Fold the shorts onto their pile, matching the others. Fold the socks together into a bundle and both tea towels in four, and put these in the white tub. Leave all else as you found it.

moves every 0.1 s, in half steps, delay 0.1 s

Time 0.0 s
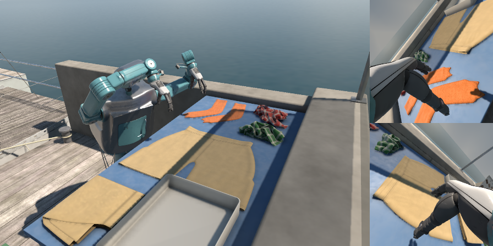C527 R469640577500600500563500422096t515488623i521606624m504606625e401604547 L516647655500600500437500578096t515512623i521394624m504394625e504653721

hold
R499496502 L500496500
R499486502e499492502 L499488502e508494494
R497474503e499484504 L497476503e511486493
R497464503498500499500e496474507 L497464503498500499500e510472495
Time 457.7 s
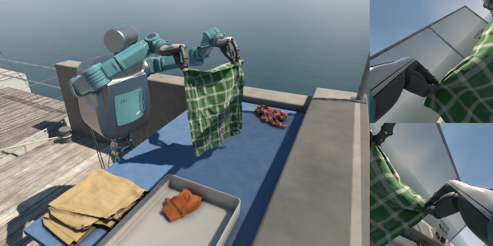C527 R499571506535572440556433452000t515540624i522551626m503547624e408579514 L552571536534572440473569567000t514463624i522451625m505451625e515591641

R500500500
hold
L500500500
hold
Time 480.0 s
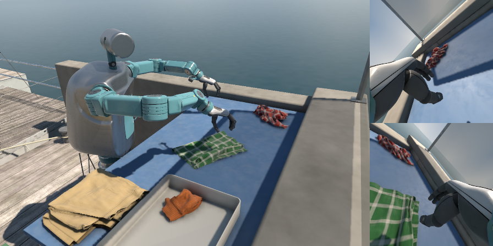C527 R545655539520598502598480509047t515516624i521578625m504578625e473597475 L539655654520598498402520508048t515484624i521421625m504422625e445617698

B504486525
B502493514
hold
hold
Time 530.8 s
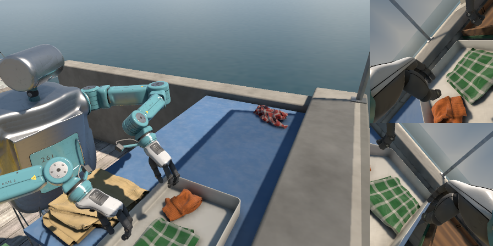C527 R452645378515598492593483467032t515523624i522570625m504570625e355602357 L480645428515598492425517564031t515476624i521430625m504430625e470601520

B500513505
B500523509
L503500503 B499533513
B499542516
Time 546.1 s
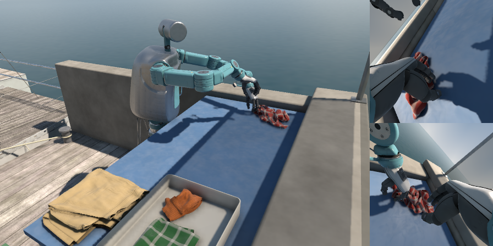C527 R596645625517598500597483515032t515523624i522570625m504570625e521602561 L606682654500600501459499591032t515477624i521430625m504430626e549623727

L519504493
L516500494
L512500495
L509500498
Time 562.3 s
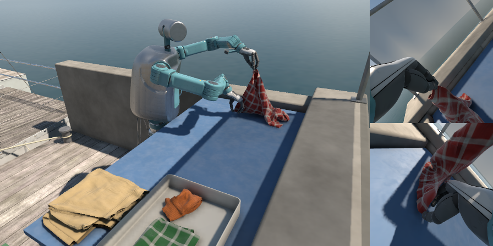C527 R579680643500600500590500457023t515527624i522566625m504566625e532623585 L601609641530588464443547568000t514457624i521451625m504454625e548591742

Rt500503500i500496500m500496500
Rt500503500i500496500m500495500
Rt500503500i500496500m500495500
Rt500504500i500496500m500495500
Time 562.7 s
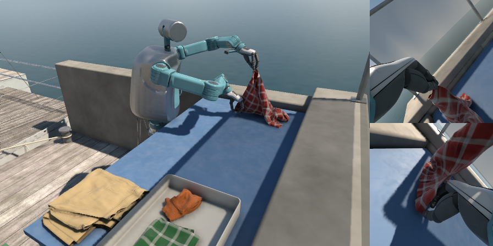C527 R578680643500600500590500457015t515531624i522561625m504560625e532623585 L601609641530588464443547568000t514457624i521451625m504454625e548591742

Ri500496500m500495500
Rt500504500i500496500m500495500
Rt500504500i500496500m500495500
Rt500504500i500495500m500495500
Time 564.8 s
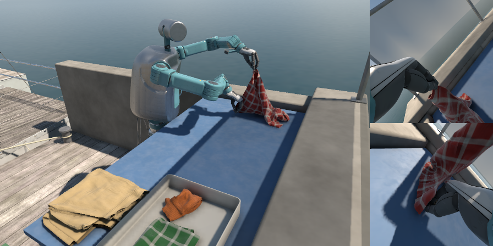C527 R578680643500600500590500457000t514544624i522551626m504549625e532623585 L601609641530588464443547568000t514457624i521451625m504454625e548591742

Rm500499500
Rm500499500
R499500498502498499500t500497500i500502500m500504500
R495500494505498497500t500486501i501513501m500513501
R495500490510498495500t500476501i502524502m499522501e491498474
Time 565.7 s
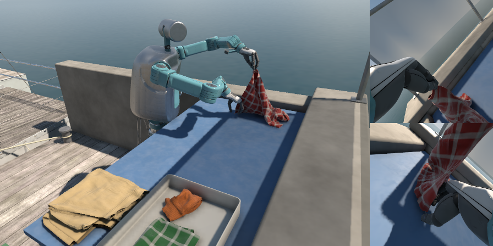C527 R577680641506599512591500459040t514519624i522575626m504572625e529624577 L601609641530588464443547568000t514457624i521451625m504454625e548591742

R486498477527496487500t501500501i499500500
R486500477531496488500i499500500
R486498477531496488500t500501500
R488498478531496486500
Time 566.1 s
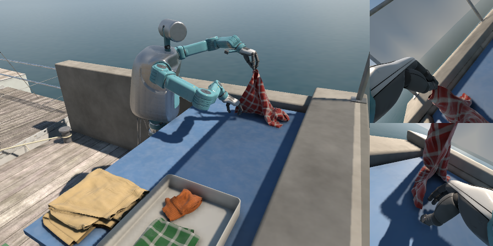C527 R574679636515593535592500462042t515518625i521576626m504575626e517628561 L601609641530588464443547568000t514457624i521451625m504454625e548591742

R487498480531496486500e443506447
R489498482528496490500
R490498484524496490500
R493500488521496492500
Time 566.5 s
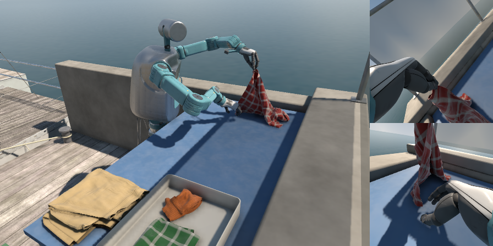C527 R572678633520583552593500464042t515519624i521576626m504575626e508629553 L601609641530588464443547568000t514457624i521451625m504454625e548591742

R495500490517498493500
R496500493512498495500
R497500495509498497500
R499500496
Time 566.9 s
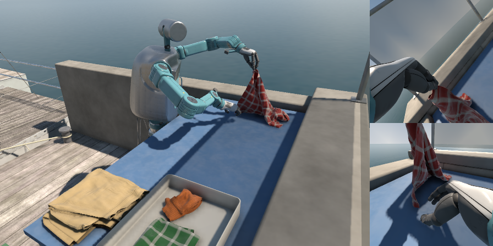C527 R571678632523575562594500466042t515519624i521576626m504575626e500630548 L601609641530588464443547568000t514457624i521451625m504454625e548591742

R499500498502500499500
hold
hold
hold
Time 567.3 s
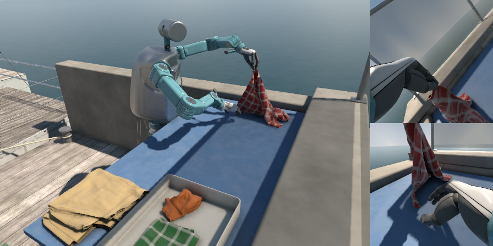C527 R570678632523574563594499466042t515519624i521576626m504575626e499631548 L601609641530588464443547568000t514457624i521451625m504454625e548591742

hold
R505500506500502500500e510512501
R509500511500504500500
R513502519500508500500
R514498523500510500500
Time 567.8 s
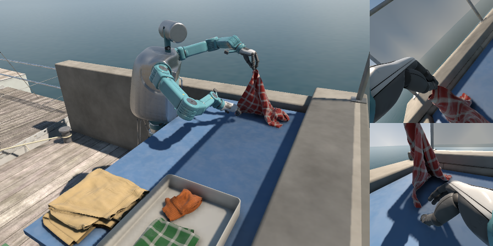C527 R572678633524574562593500464042t515519624i521576626m504575626e502633549 L601609641530588464443547568000t514457624i521451625m504454625e548592742

R513502525500510500500
R515504525500510500500
R515504525499510502500
R515502525499508502500
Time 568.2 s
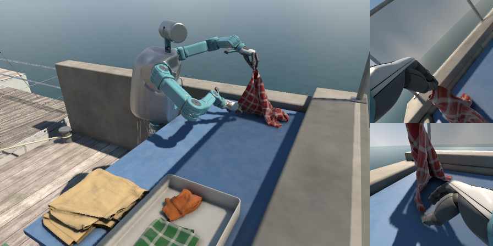C527 R575679638529574560590500457042t515519624i521576626m504575626e508637555 L601609641530588464443547568000t514457624i521451625m504454625e548592742

R513502519500508500500
R509502513
R504500507
hold
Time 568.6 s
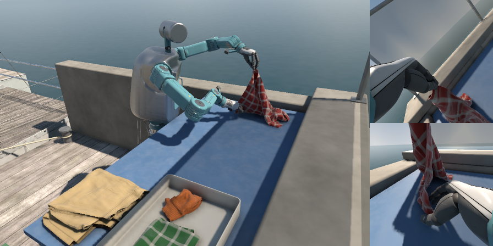C527 R577679642531575559588500453042t515519624i521576626m504575626e510639559 L601609641530588464443547568000t514457624i521451625m504454625e548592742

hold
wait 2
R500500500500502500500
hold
Rt500505500i500493499m500494499
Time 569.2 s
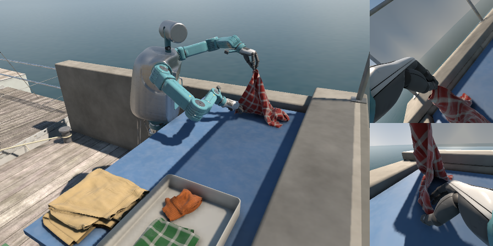C527 R578679642532575559588500453042t515519624i521576626m504575626e511639559 L601609641530588464443547568000t514457624i521451625m504454625e548592742

hold
Ri500494500m500495500
Rt500504500i500496500m500496500
Rt500504500i500496500m500496500
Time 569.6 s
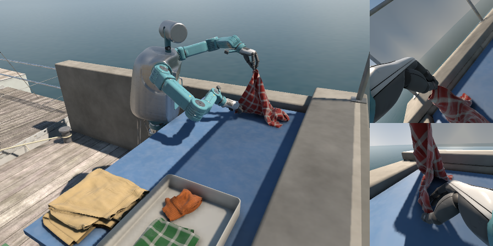C527 R578679642532575559588500453030t515523624i521568625m504569625e511639559 L601609641530588464443547568000t514457624i521451625m504454625e548592742

Rt500504500i500495500m500495500
Rt500504500i500495500m500495500
Rt500504500i500495500m500495500
Rt500504500i500495500m500495500
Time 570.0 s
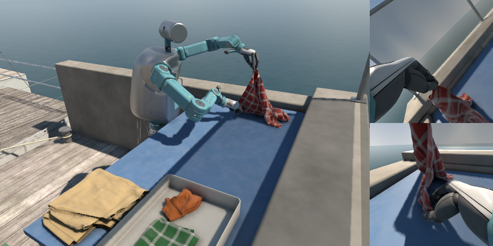C527 R578679642532575559588500453021t515528624i521563625m504563625e511639559 L601609641530588464443547568000t514457624i521451625m504454625e548592742

Rt500504500i500495500m500495500
Rt500504500i500495500m500495500
Rt500504500i500495500m500495500
Rt500505500i500495500m500495500
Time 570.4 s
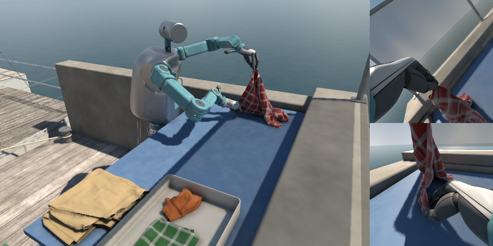C527 R578679642532575559588500453008t515533624i521556626m504556625e511639559 L601609641530588464443547568000t514457624i521451625m504454625e548592742

Rt500505500i500494500m500495500
Rt500505500i500494500m500495500
Rt500505500i500494499m500495500
Rt500505500i500494498m500495500
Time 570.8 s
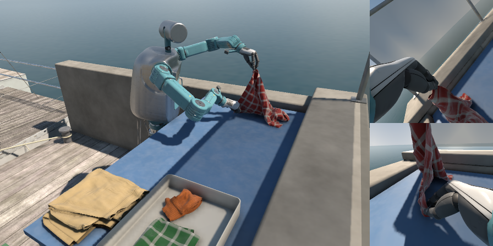C527 R578679642532575559588500453000t515537625i521552626m504551626e511639559 L601609641530588464443547568000t514457624i521451625m504454625e548592742

Rm500495499
Rt501516495i499489496m500494497
Rt503530487i497480491m501490494
Rt505538480i496474486m501489493
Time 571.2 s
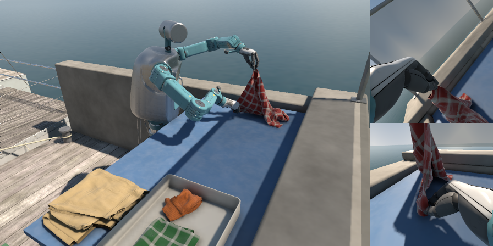C527 R578679642532575559588500453000t515539625i522549625m504546625e511639559 L601609641530588464443547568000t514457624i521451625m504454625e548592742

hold
hold
Rt505535481
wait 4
R500498494500498500500
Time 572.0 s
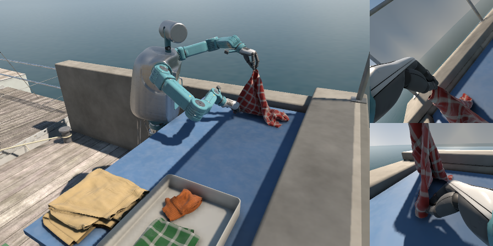C527 R578679642532575559588500453000t514541624i522548625m504544623e511639559 L601609641530588464443547568000t514457624i521451625m504454625e548592742

R499496489498498499500e497486491
R496492484498498499500 L500498500
R496488480496498499500 L501498502
R495486474494496498500 L501498502
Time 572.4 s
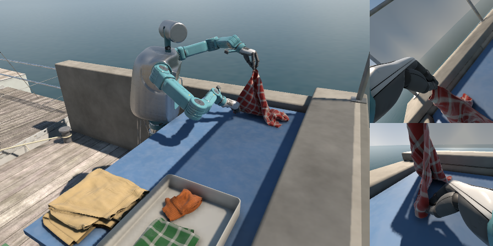C527 R577678640531575558589499454000t514541624i522548625m504544623e510637557 L601609641530588464443547568000t514457624i521451625m504454625e548592742

R495480469494496498500 L502496501501498498500
R492476464494494498500 L500494500
R491474460492494498500 L499494502
R494472458492494500500 L499494502498498499500
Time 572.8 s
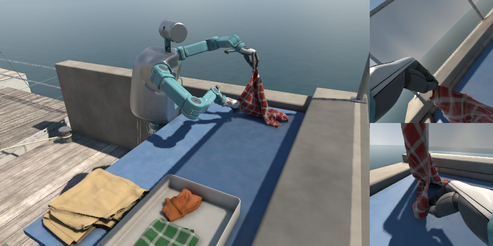C527 R576673633530577556590496457000t514541624i522548625m504544623e506633552 L601608642531588465443547567000t514457624i521451625m504454625e548591742

R496470459492494500500 L501492502
R495470461492494498500e475464472 L502492501
R495470461490494497500 L502492501
R494470463490494497500 L499492502
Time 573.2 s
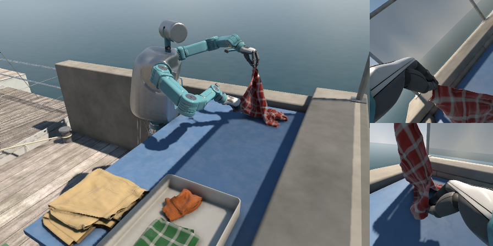C527 R575667624529580552592492462000t514542624i522548625m504544623e501626546 L601607642531588464442548566000t514457624i521451625m504454625e548591743

R494470463492492498500 L499492502498498499500
R496468465492492500500 L499492502
R500468466492494500500 L502490501501498498500
R499466468490496497500 L502490501501498498500
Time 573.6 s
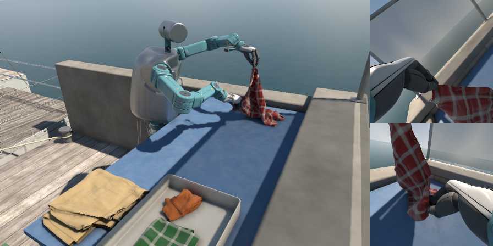C527 R574660615527583548594488468000t514542624i522548625m504544623e494619541 L601604642532588464442548565000t514457624i521451625m504454625e548590743

R499466468491496495500 L500492500
R499464468492496493500 L499492502498496499500
R501464469492498493500 L499490502
R501464469490498493500 L499490502499496498500
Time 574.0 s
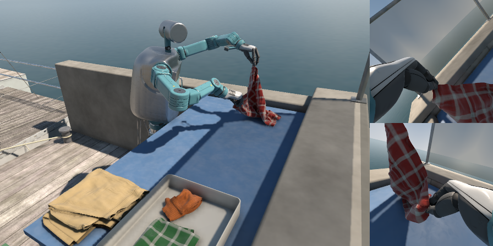C527 R574653609530585544594482471000t514542624i522548625m504544623e490616539 L601603642533587464441549564000t514457624i521451625m504454625e548590743

R501462469490498493500 L500490500499496498500
R499460468489498495500 L500490500497496497500
R501460469490498493500 L499488502
R501460469492498493500 L501488502499496498500
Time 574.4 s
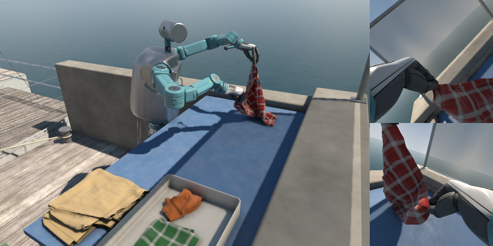C527 R574645602533586538593476474000t514542624i522548625m504544623e485612537 L601601642536586463440551562000t514457624i521451625m504454625e548589743

R502458471492498493500m501491495 L501488502499496498500
R503458470490498493500 L500488500499496498500
R502458471490498493500 L499486502498496499500
R502456473492500493500 L498486501498496499500
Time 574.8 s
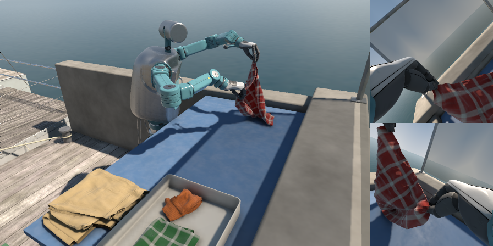C527 R575636595537587532592469477000t514542624i522548625m504545624e481610535 L602598643538585464439553559000t514457624i521451625m504454625e547588743

R504456474492500493500 L498486501499496498500
R504456474489498495500 L500486500499496498500
R503456476490498493500e492486500 L500486500499496498500
R504456480490498493500e490484497 L499484502497498497500
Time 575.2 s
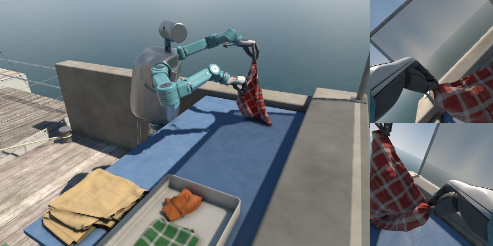C527 R576626589542587526591462481000t513542624i522548625m504545624e478607535 L602595643541584464438554557000t514457624i521451625m504454625e547587742

R506456481490498493500 L499484502497498497500
R505456483492498493500 L499484502498496499500
R507454483492498493500 L500484500498496499500
R506454487490498493500 L498482499499496498500
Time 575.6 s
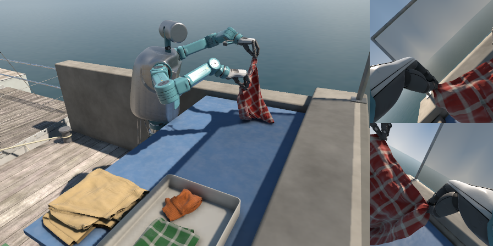C527 R577617586546586521589457484000t513542624i522548625m504545624e477605535 L601591643542583463438556554000t514457624i521451625m504454625e547586742

R507454490490498493500 L499484502499496498500
R507456492490500493500 L498484501499494496500e494486498
R508456494490502493500 L498482499500490494500e495484494
R508456494490504493500 L496480499502490492500e495480490
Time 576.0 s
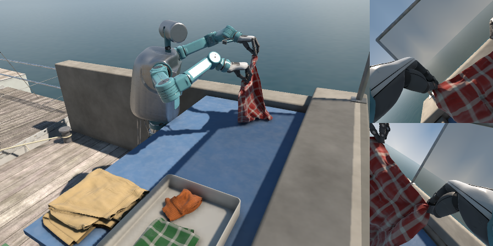C527 R579607583551585514586451489000t513542624i522548625m504545624e479602535 L601587644547581465437559551000t515457624i521451625m504454625e546583742

R506454493490504493500 L498480501502490492500
R506454493490504491500 L497480503502488494500
R508454494490504491500 L496478501502490494500
R508454494490504493500 L496476501502490492500
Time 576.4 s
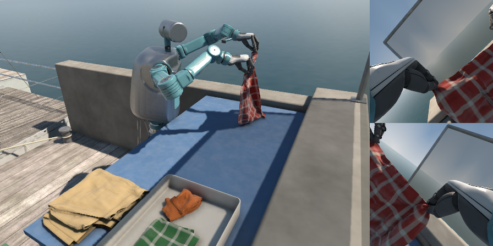C527 R580598581556583507583445490000t513543624i522548625m504545624e481600536 L601583644552579469436561547000t515457624i521451625m504455625e545580740

R506454493488504492500 L496476501500490492500
R506450495488502490500 L495476503500490492500
R506452495490502491500 L493476502502490494500
R506452495490504493500 L493474502502490494500
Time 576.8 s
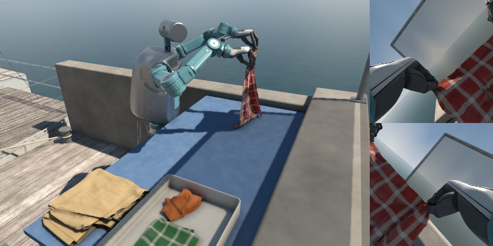C527 R582586580561579499579439493000t513543624i522547625m504545624e485597537 L600578645559576475436564543000t515457624i521451625m504455625e544576738

R506452495490504493500 L496474501502490492500
R507450498490504491500 L495474503502488492500
R507452498490504491500 L495474503502488494500
R505456497490502493500e510478509 L494476500502490494500
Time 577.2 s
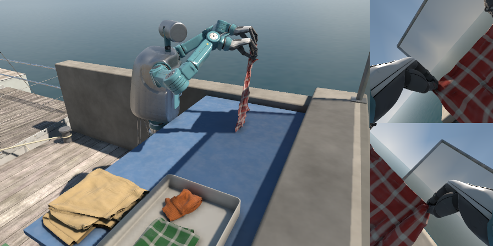C527 R583577579565576492575435495000t513543624i522547625m504545624e488594539 L599572645564574480436566539000t515457624i521451625m504455625e543573735

R503460497492502493500 L496478501502492494500e488480490
R502468499493502494500 L496482501502494494500
R502474499493502496500 L498484501501496496500
R502480499 L498488501499496498500
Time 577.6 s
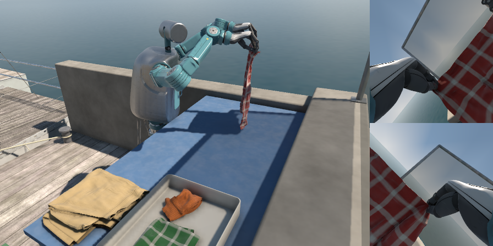C527 R584569578568572487572431498000t513543624i522547625m504545624e490591540 L598568646568572484437568536000t515457624i521451625m504455624e541570733

R502486499497502497500 L498492501
R500492500 L498496499501498498500
hold
hold
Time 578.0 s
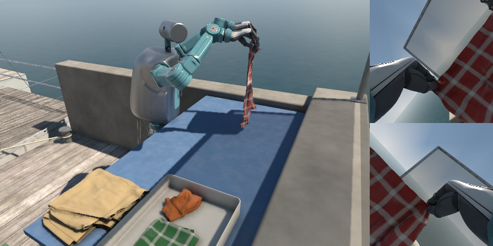C527 R584566578569571485571430499000t513543624i522547625m504545624e491590541 L598567646569571485437569535000t515457624i521451625m504455624e540569732

hold
hold
hold
hold
